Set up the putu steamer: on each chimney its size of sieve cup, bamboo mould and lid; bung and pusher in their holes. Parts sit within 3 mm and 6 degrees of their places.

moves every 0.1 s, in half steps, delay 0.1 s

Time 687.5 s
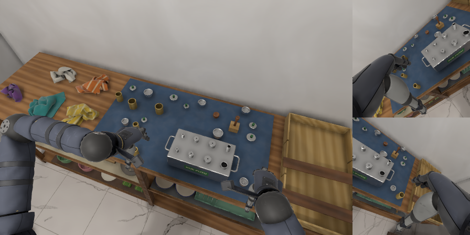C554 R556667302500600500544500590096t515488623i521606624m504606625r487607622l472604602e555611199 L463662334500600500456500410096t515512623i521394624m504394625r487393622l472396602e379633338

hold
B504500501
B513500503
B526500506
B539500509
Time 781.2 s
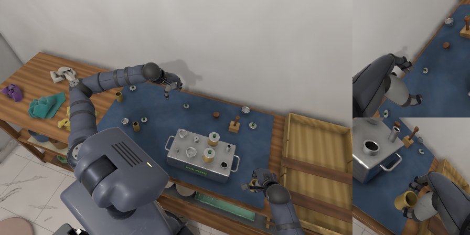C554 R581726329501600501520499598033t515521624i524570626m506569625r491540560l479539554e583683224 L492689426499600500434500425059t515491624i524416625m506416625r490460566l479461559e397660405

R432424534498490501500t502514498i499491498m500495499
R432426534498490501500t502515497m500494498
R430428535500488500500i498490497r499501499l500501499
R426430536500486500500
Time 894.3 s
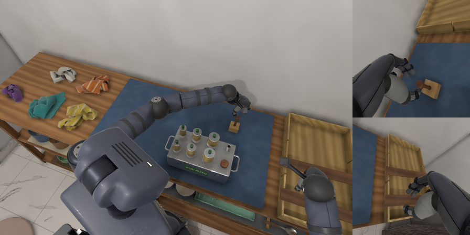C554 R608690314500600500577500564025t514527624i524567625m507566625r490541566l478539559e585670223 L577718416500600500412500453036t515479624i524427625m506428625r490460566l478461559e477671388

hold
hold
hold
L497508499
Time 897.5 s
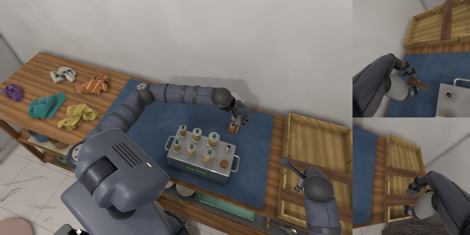C554 R608690314500600500577500564025t514527624i524567625m507566625r490541566l478539559e585671223 L563691381500600501405500468014t515468624i524441625m506438625r490458556l478458551e465661398

L474490437500506500500
L481502454498504501500
L490510474
L496514491
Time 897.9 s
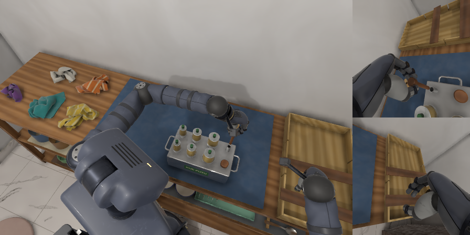C554 R608690314500600500577500564025t514527624i524567625m507566625r490541566l478539559e585671223 L558689369501600500404501472014t515468624i524441625m506438625r490457556l478458551e464660398

hold
hold
hold
hold
L500500500
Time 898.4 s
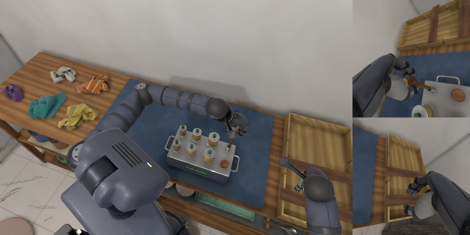C554 R608690314500600500577500564025t514527624i524567625m507566625r490541566l478539559e585671223 L558691368500600500404500472014t515468624i524441625m506438625r490457556l478458551e464661398

L500502500
L498506501
L498510501
L498510501
L498510501
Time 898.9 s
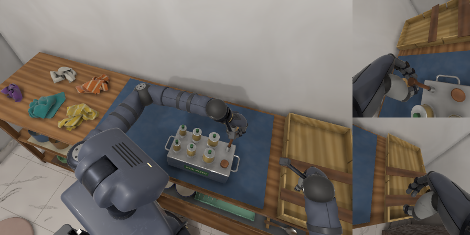C554 R608690314500600500577500564025t514527624i524567625m507566625r490541566l478539559e585671223 L558693368500600500404500472014t515468624i524441625m506438625r490457556l478458551e464662398

L500512500
L500512500
L500510500
L500510500
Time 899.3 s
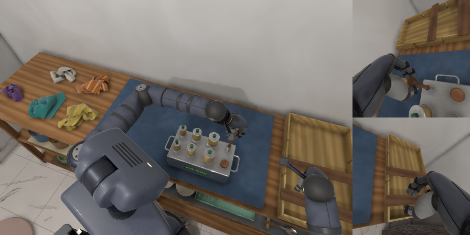C554 R608690314500600500577500564025t514527624i524567625m507566625r490541566l478539559e585671223 L558695368500600500404500472014t515468624i524441625m506438625r490457556l478458551e464663398

L500512500
L498512501
L498512501
L500510500
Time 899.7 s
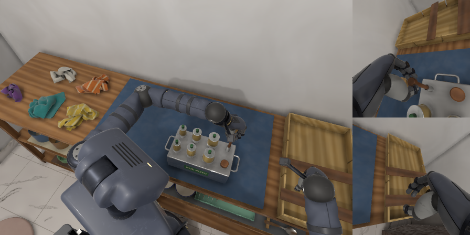C554 R608690314500600500577500564025t514527624i524567625m507566625r490541566l478539559e585671223 L558698368500600500404500472014t515468624i524441625m506438625r490457556l478458551e463664398

L500510500
L500512500
L500512500
L500510500
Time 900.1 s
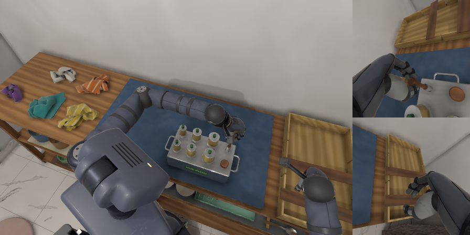C554 R608690314500600500577500564025t514527624i524567625m507566625r490541566l478539559e585671223 L558700368500600500404500472014t515468624i524441625m506438625r490457556l478458551e463666398

L499510498
L497510499
L498510501e498500501
L500508500e498498501
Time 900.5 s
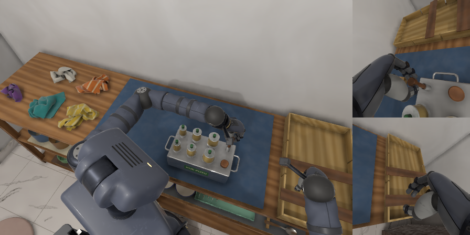C554 R608690314500600500577500564025t514527624i524567625m507566625r490541566l478539559e585671223 L558702368500600500404500472014t515468624i524441625m506438625r490457556l478458551e463667398

L500504500
hold
hold
Lt501491497i499506498m500505498
L500498500t500497499i500502499m500502499
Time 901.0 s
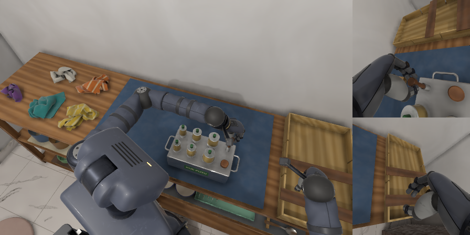C554 R608690314500600500577500564025t514527624i524567625m507566625r490541566l478539559e585670223 L558703368500600500404500472014t515468624i524441625m506438625r490457556l478458551e463667398

L500496500t500501500i500499500m500499500
L500494500t500502500i500497500m500498500
L500484500t500503500i500496500m500496500
L496470501t500499500i500499500m500499500
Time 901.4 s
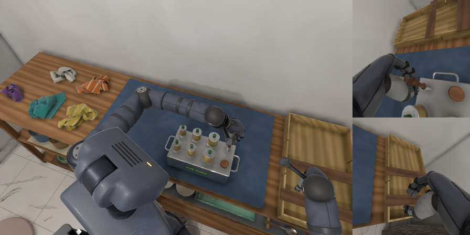C554 R608690314500600500577500564025t514527624i524567625m507566625r490541566l478539559e585670223 L558702368500600500404500472018t515471624i524439625m506436625r490457556l478458551e463667398

L486452507t500504500i500494500m500495500r500501501l500500501
L470440518t500513500i500485500m500487500r500502504l500502504
L450436532t500522500i500478500m500479500r500501503l500501503
L431438545t500520500i500479500m500480500r500502506l501502505
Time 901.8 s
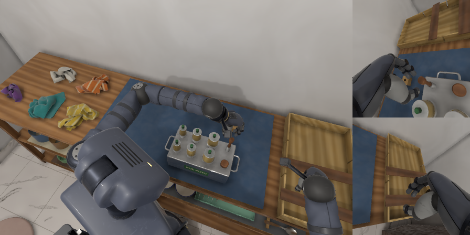C554 R608690314500600500577500564025t514527624i524567625m507566625r490541566l478539559e585670223 L553691371501600500404501472036t515478624i524428626m506427625r490458558l478459553e460662400

L421446551t500513500m500488500r500500504l501500503e423474529
L417454552r500500504l500500503
L420464549r500500502l500500502
L426474547r500500502
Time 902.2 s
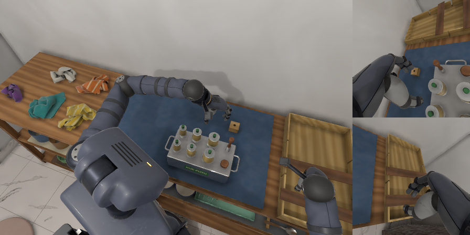C554 R608690314500600500577500564025t514527624i524567625m507566625r490541566l478539559e585670223 L536680382501600500404501471069t515495624i524411625m506411625r490459563l478460557e444657406

L439492538r500500502l501500501
L457508527r500500502l501500501
L476516515
L492516507r500501501
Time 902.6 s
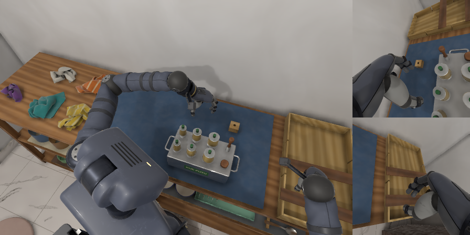C554 R608690314500600500577500564025t514527624i524567625m507566625r490541566l478539559e585670223 L524679389501600500404501472069t515496624i524411625m506411625r490459565l479460559e430659408

L500510500501502502500l500501501
hold
L500500500
hold
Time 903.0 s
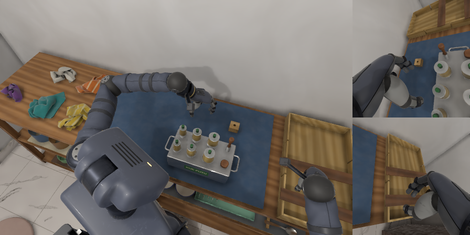C554 R608690314500600500577500564025t514527624i524567625m507566625r490541566l478539559e585670223 L524681390500600500404500472069t515495624i524411625m506411625r490460566l478461560e429660409

hold
hold
hold
hold
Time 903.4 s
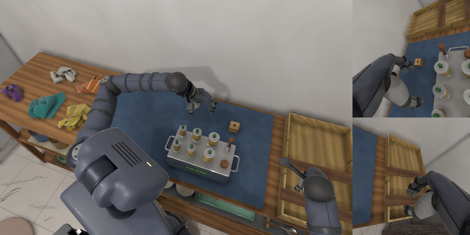C554 R608690314500600500577500564025t514527624i524567625m507566625r490541566l478539559e585670223 L524681390500600500404500472069t515495624i524411625m506411625r490460566l478461560e429660409

hold
hold
hold
hold
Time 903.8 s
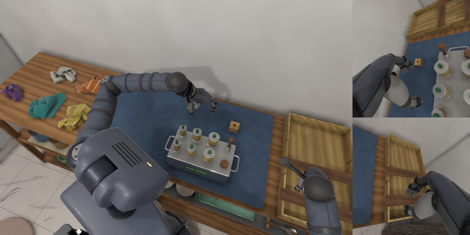C554 R608690314500600500577500564025t514527624i524567625m507566625r490541566l478539559e585670223 L524681390500600500404500472069t515495624i524411625m506411625r490460566l478461560e429660409

done
